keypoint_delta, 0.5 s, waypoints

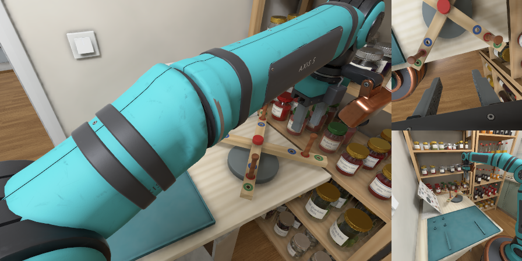R 270 315 424, 0 100 0, 91 0 42, 50. Base. Camera 596, 1 63 78, 100 -1 0

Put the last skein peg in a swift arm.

done
